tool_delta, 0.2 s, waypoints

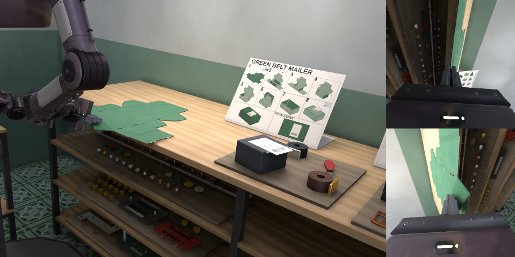R -313 436 1264, 43 42 80, -20 91 -37, 0. L -452 469 1396, 75 25 61, 16 -97 20, 3. Base. Camera 1282, 3 33 94, 100 -8 0

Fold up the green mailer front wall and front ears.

R493512503500500500501 L499500500501500500497 B500500500
